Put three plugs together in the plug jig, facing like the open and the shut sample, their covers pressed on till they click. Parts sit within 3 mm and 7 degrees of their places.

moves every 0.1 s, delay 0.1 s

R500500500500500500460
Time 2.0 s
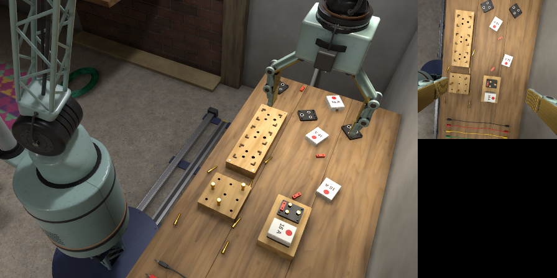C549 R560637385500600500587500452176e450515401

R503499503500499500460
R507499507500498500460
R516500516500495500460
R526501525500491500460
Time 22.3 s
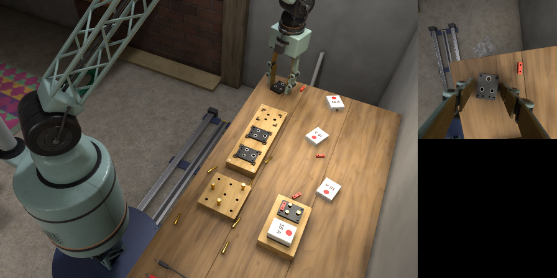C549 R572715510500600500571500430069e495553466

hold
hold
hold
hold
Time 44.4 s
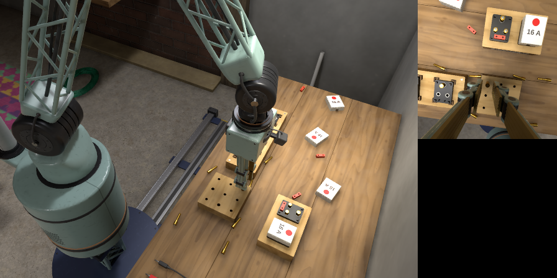C549 R528700386500600500454500411027e461519398

hold
R500505500500501500500
R501510500
R501512500
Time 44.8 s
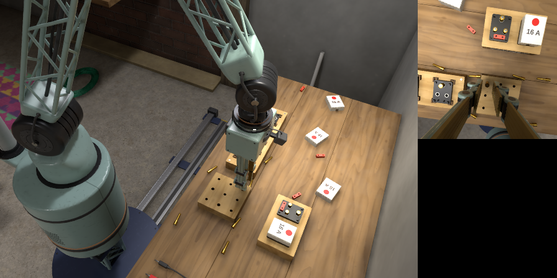C549 R528702386500600500453500412027e462520397

R500509501
hold
R500501500
hold
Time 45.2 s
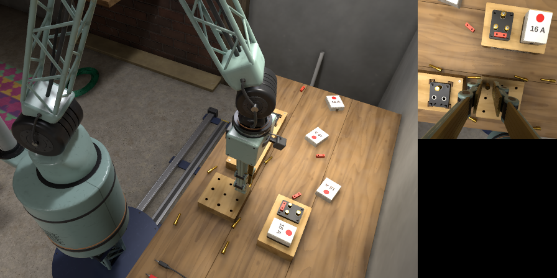C549 R528705387500600500453500412027e464521397

R500500500500500500473
hold
hold
hold
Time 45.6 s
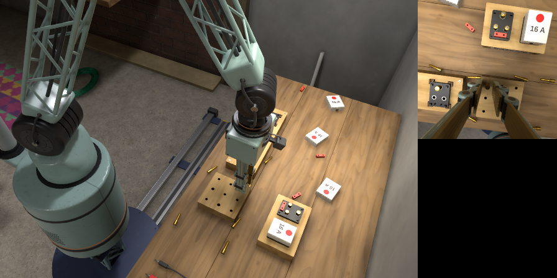C549 R528705386500600500453500412016e464521397

hold
hold
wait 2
R500495500
R500489500
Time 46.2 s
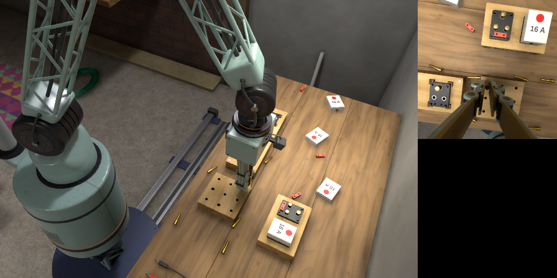C549 R528705386500600500453500412011e464521397

R500480500
R501474502
R505474511500499500500
R511478522500497500500
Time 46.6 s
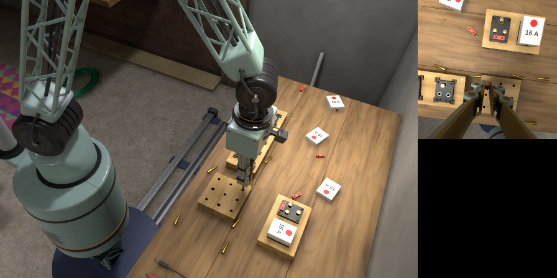C549 R528696387501600500453500412011e456517399

R516484535500496501500
R520488543500496501500
R522492547501495500500
R523494548502495500500
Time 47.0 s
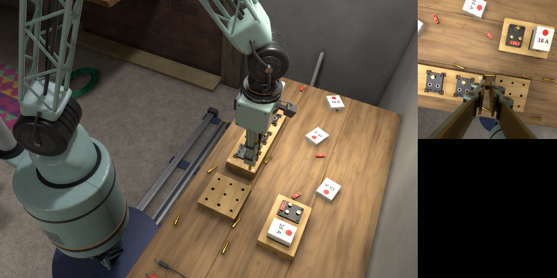C549 R536689403499600498458498409011e457517408

R522496548503495499500
R522498548503495499500
R522499548502495499500
R523502548502495499500
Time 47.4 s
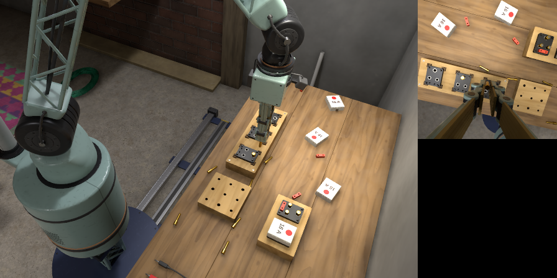C549 R545687423500600498465498406011e462520417

R523504548502495500500
R522505547503495500500
R521507545503495499500
R519509540502496499500
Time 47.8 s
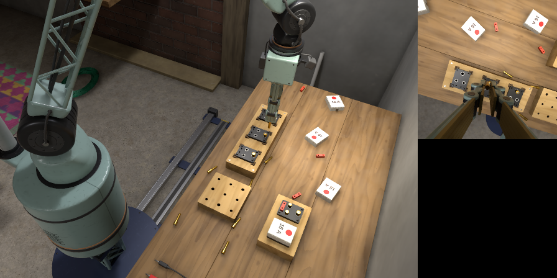C549 R554688443498600498472498404011e471525427

R516510533502497499500
R512512524502497499500
R507510514
R503508506
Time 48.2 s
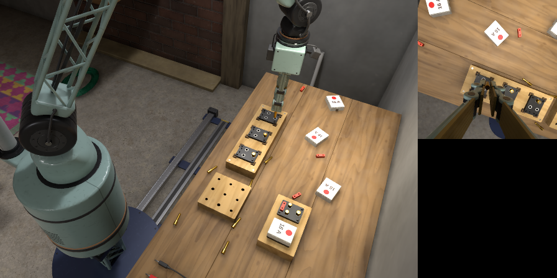C549 R560692455498600498476498403011e476529433

R501505501
hold
hold
hold
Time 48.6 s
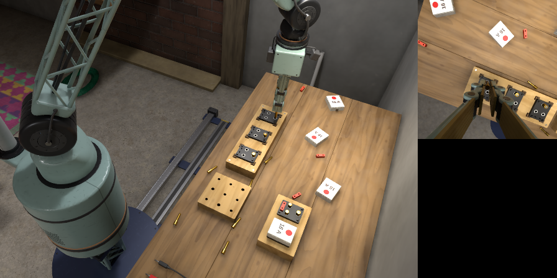C549 R560694457500600500477500403011e477530433

R500502501
R500504501
R500507501
R500509500
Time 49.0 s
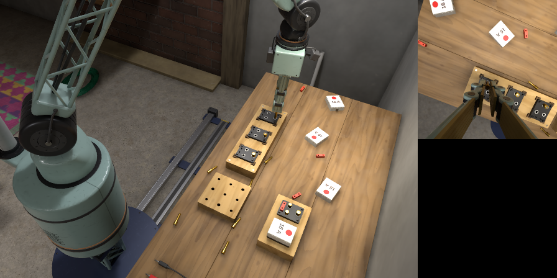C549 R560695457500600500477500403011e478530434

R500512500
R500513500
R500513500
R500512500
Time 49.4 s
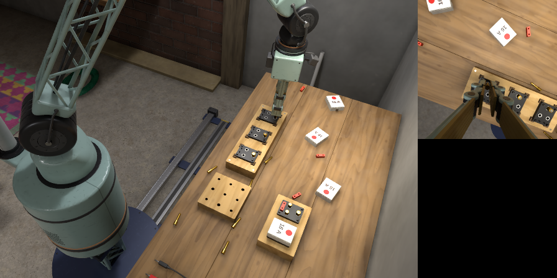C549 R560701457499600500477500403011e481533434

R500509500
R500505500
hold
hold
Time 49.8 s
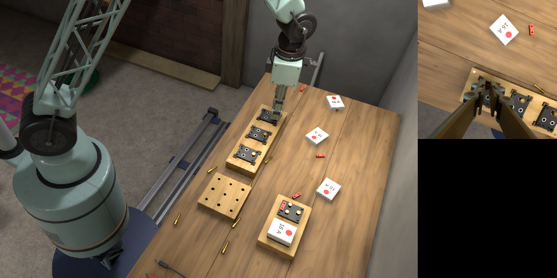C549 R560704457500600500477500403011e483534435

R500500500
hold
R500500500500500500510
R500500500500500500506
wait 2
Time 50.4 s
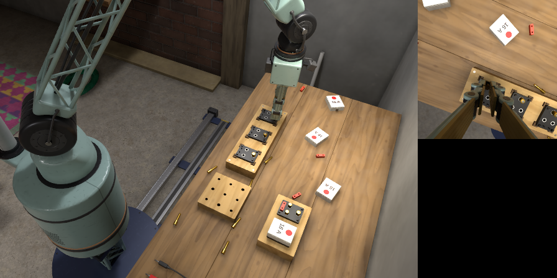C549 R560704457500600500477500403016e483534435

R500499500
R500495500
R500489500
R500482500
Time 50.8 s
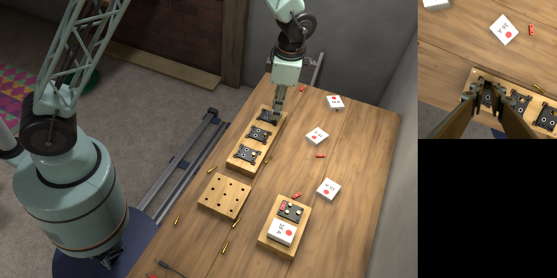C549 R560702457500600500477500403017e481533434

R500479500
R500482500
R500489500
R500495500
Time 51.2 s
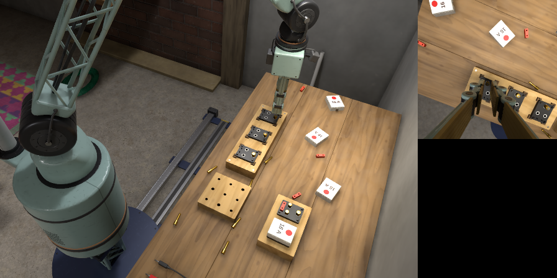C549 R560695457500600500477500403017e477530433

hold
hold
hold
hold
B494500500
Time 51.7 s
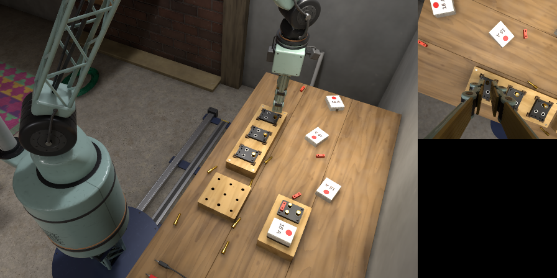C549 R560694457500600500477500403017e477530433

B483500500
B469499500
B458499501
B450499501
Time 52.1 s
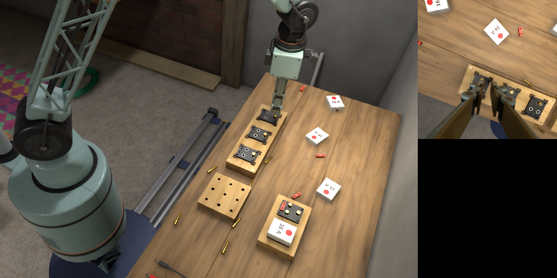C549 R556694450499600499477499403017e472530423

B444499501
B440499501
B439499501
B441500500
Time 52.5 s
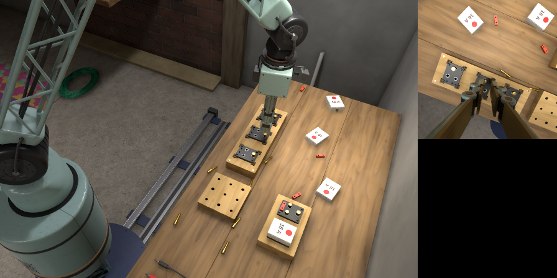C549 R545694428500600500477500403017e460530401

B446500500
B453499501
B463499501
B474500500
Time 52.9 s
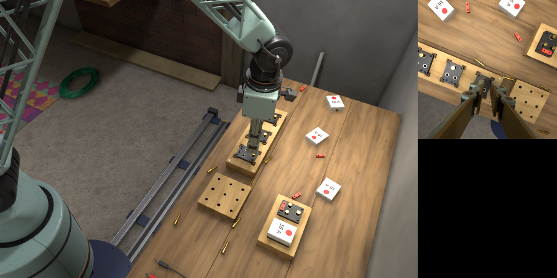C549 R534694409500600500477500403017e450530383

B486500500
hold
hold
hold
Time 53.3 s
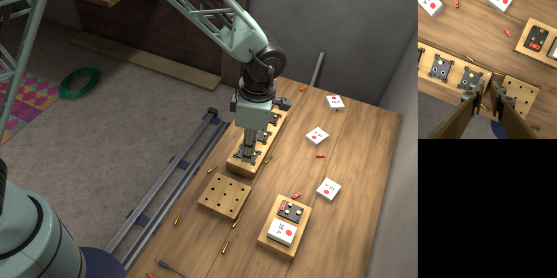C549 R532694404500600500477500403017e448530380

hold
hold
R498499494500497500500
R496499486500492500504
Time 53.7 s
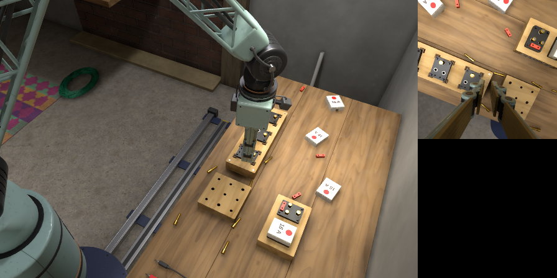C549 R532694405500600500477500403017e448530380

R492499473501485500500
R488500463501479499500
R485501453501474499500
R484502449500471499500
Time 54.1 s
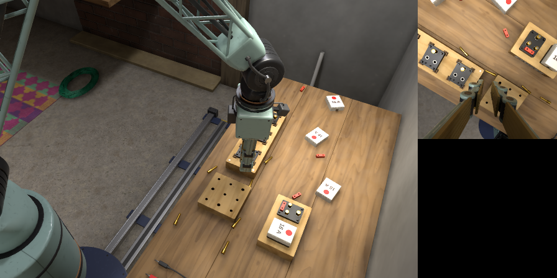C549 R528694394500600501498501400021e446527374

R484504447500470500500
R483504448499471500500
R484506448499471499500
R484508449499471499500
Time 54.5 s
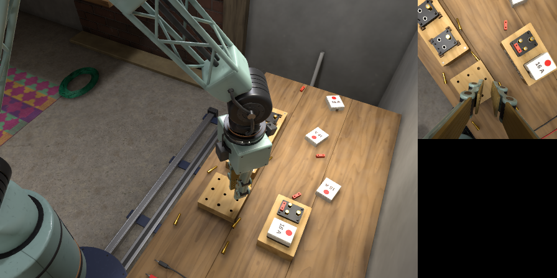C549 R522695372501600504541503409021e441524362

R484509450498471499500
R484513451498472499500
R485517453498473499500
R489520461498479500500
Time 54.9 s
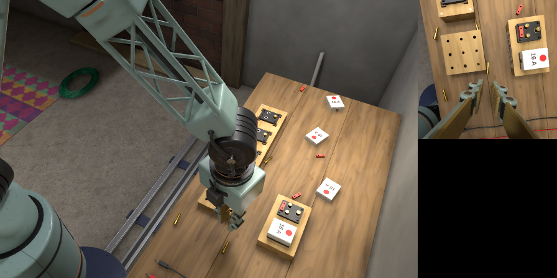C549 R514700348502600505578501438021e440523348

R492521473498485500500
R495518486497491500500
R498513494
R499506499
